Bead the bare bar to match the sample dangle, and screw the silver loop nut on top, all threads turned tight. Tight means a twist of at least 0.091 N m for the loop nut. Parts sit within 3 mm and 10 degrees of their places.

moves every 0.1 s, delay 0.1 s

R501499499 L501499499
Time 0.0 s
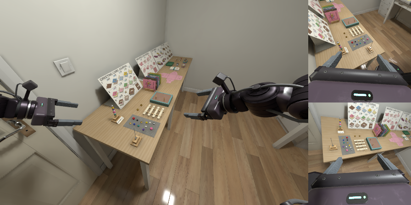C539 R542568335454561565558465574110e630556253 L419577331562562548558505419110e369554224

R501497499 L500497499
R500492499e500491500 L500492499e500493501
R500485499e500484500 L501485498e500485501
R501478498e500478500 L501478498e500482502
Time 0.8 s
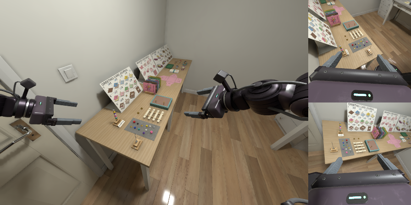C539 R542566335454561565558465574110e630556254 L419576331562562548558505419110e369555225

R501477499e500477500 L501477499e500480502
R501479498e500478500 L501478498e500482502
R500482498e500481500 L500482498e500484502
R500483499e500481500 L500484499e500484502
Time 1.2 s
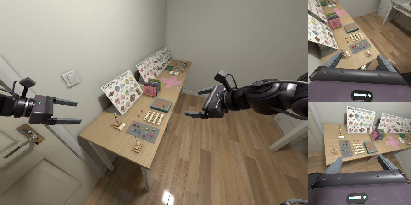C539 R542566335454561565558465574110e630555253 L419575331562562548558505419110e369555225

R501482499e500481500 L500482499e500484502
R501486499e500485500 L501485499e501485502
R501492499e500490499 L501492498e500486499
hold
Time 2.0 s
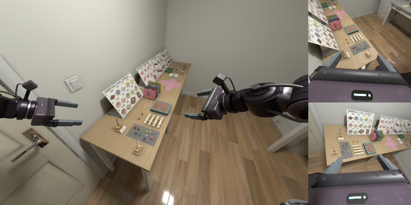C539 R542568335454561565558465574110e630556253 L419577331562562548558505419110e369553224

B500498503
B501493510
B501486519
B502479529
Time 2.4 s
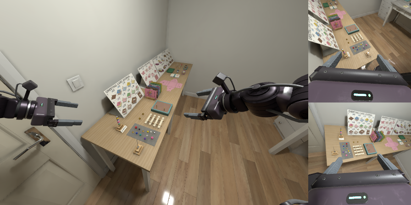C539 R542568335454561565558464574110e631556252 L420577331562562548558505419110e370554225

B503473537
B504468545
B504463552
B505458559
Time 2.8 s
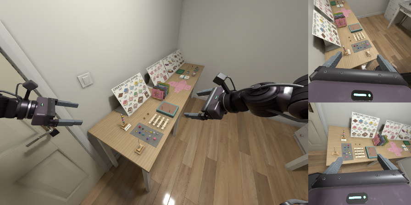C539 R542568335454561565558465574110e629556250 L420577331562562548558505419110e368554227

B506454564
B507451569
B507448574
B508446577
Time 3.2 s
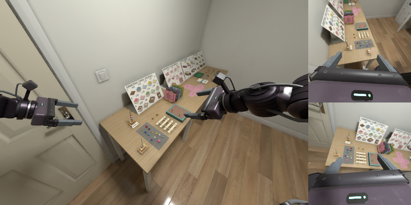C539 R542568335454561565558465574110e628556249 L419577331562562548558505419110e367554228

B508444578
B508443579
B508444579
B508445578
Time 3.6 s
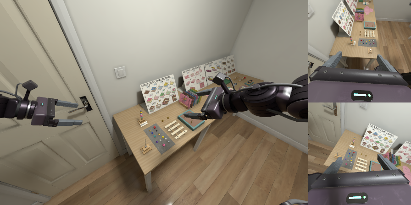C539 R542568335454561565558465574110e628556249 L419577331562562548558505419110e367554228

B508447575
B508449572
B507452567
B506456562
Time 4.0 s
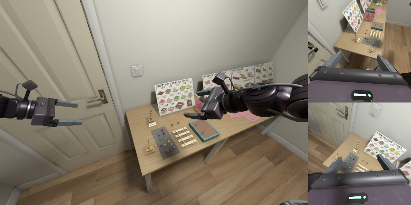C539 R542568335454561565558465574110e628556249 L419577331562562548558505419110e367554227

B505461556
B504465549
B503471541
B502477533
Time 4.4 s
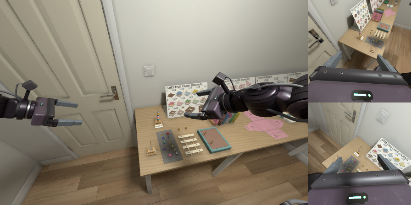C539 R542568335454561565558465574110e628556251 L419577331562562548558505419110e367554226

B501483525
B501489515
B501495506
hold
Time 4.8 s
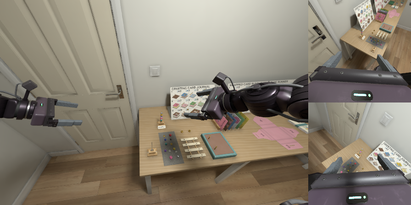C539 R542568335454561565558465574110e629556253 L419577331562562548558505419110e369553224

hold
hold
hold
hold
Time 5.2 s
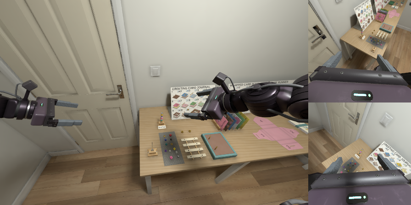C539 R542568335454561565558465574110e630556253 L420577331562562548558505419110e370553224

hold
hold
R499500500
R497501501500500501500
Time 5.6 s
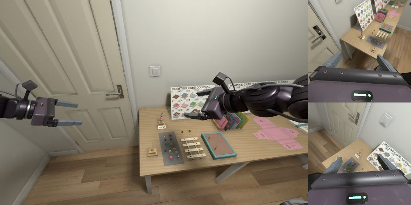C539 R542568335454561565558465574110e630556253 L419577331562562548558505419110e369553224

R497502501501500502500
R496503502501499503500
R494505503501499503500
R493506505501500504500e499502502
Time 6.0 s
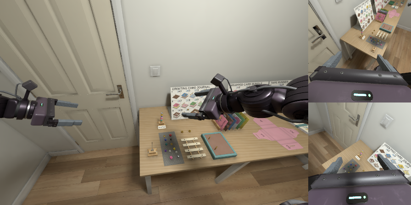C539 R540569336452559565558466574110e630557253 L419577331562562548558505419110e369554224

R491506505501500504500e500506503
R490506506501500505500e499506504
R490507506501500506500
R489508506501500506500
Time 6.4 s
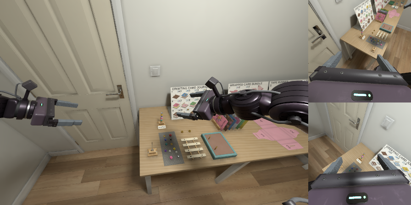C539 R536572340448554566561469573110e630559254 L419577331562562548558505419110e370553224

R488509506501501506500e500506503
R488511506501502507500e499511504
R488511506501502508500e499510502
R489514506501502508500e498508501
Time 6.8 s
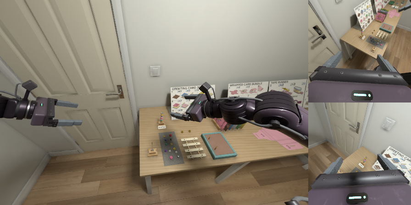C539 R530577343444548568565475572110e629561255 L419577331562562548558505419110e369553224

R488514506500503508500e498508504
R489516504499504508500e497508505
R490517504499505507500e498510505
R491519503499506507500e497511505
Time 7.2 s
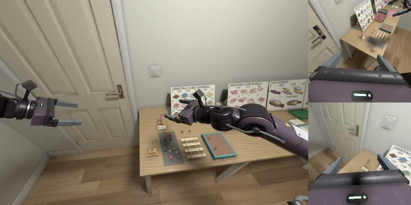C539 R524585346443541571572484567110e628566257 L419577331562562548558505419110e369553224

R491520502498506507500e496511506
R492523500497507506500e497510507
R494525498497507506500e495510506
R495527496496507505500e495510506
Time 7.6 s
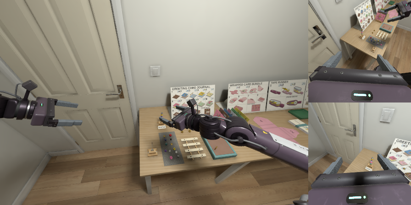C539 R520594347446539575579493561110e627569259 L419577330562562548558505419110e370553224

R497529494495508504500e495509507
R498529493494508503500e495508508
R499531491493508502500e495508508
R501532489494508501500e495508507
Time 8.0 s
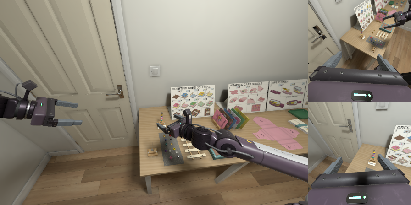C539 R519607345453542577586502551110e625572262 L419577331562562548558505419110e370554224

R503532487494508500500e495507507
R505532485493508499500e495506508
R506531484493507498500e496505507
R507531483493507498500e496505507
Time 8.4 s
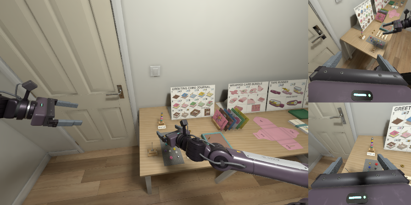C539 R520622340463551578592506539110e623575265 L419577330562562548558505419110e370553224

R508529482493507498500e496504507
R509527481493506497500e496502507
R510526481493506496500e496502507
R511524482494506496500e496503506
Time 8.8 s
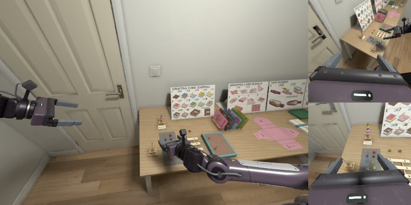C539 R524634332473560575595506529110e622576267 L419577331562562548558505419110e370554224

R511521483495505496500e497503505
R510519484495504496500e498501504
R509516485495503497500e498501504
R509513486496503497500e498501503
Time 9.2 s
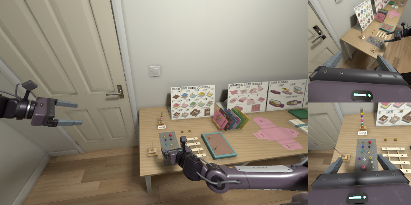C539 R528644325482568571597503522110e621577270 L419577331562562548558505419110e370553224

R508511488497503498500e498501503
R506508490498502498500e498500504
R505506493498501498500
R503503495
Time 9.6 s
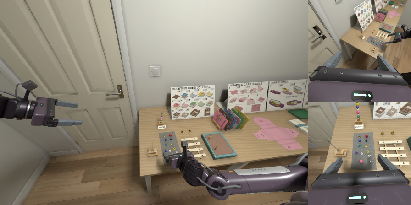C539 R531648321487571569598500519110e620577271 L419577331562562548558505419110e370553224

hold
R501500498
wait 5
R501500497
hold
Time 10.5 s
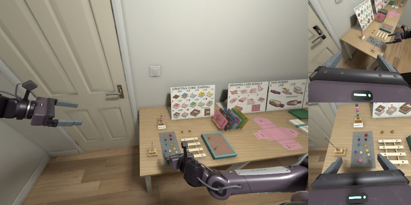C539 R531649320487572568598500519110e620577271 L419577331562562548558505419110e370553224

hold
R500499498
hold
R501501501500500500460
R501504506500500500460
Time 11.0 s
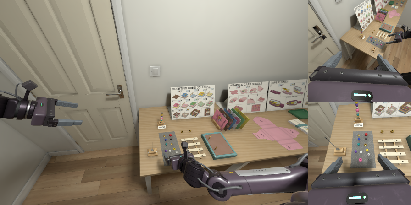C539 R532649320487572568598500519110e620577271 L419577331562562548558505419110e370553224

R502508515500500500460
R503514527499500500460
R504519536498500500460
R505521540497500500460
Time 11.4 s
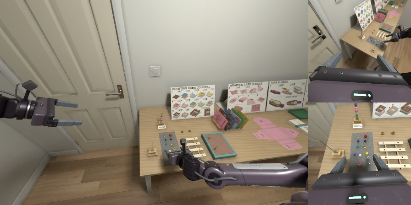C539 R532653328487572568598500519076e620578271 L419577331562562548558505419110e370554224

R505522539497500500461
R504521536
R503519529499499500500
R503517518499499499500
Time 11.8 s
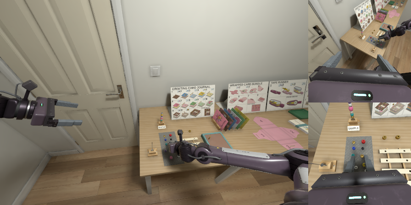C539 R534663345488575565598500518025e615582276 L419577330562562548558505419110e370553224

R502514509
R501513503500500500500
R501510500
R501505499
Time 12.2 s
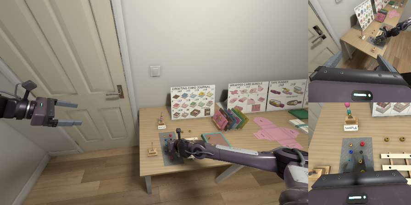C539 R535670351488576564598500519025e612585278 L419577330562562548558505419110e370553223

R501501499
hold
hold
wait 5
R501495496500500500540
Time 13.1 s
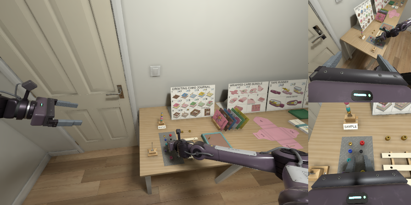C539 R535671351488576564598500519025e611586278 L419577330562562548558505419110e370553224

R502491492500500500540
R503488489500500500540
R503487488500500500540
R502488490500500500540
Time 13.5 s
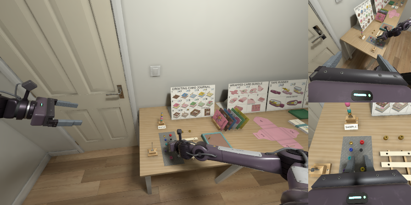C539 R535667348488576564598500519035e613584277 L420577330562562548558505419110e370553224

R501491493500500500540
R502494496500500500527
R501497498
R500499498
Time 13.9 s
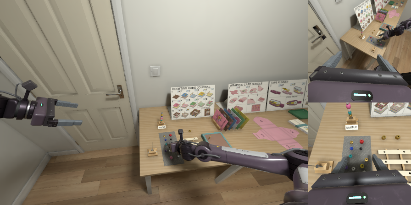C539 R536664345488576564598500519084e616582275 L419577330562562548558505419110e370553224

hold
hold
R501499499
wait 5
R501499500
hold
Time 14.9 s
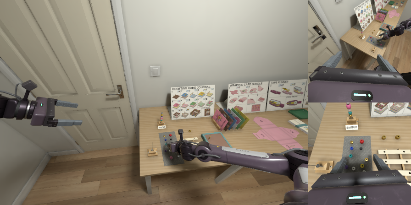C539 R536664345488576564598500519084e616582275 L419577330562562548558505419110e370553224

hold
hold
R507502503500502500460
R513505506500504501460
R515510507499504501460
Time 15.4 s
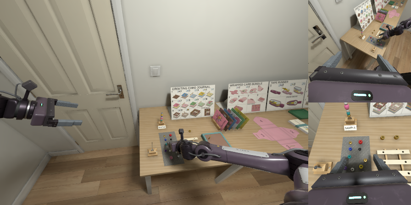C539 R538664347489576564599500517084e616581275 L419577330562562548558505419110e370553224

R513514506499503500500
R508514503500502500460
R504512501501501500460
R501507500
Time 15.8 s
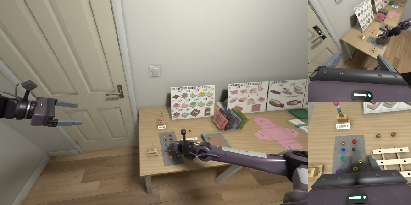C539 R542670349492576564599500513044e615583275 L419577330562562548558505419110e370553224

hold
hold
hold
hold
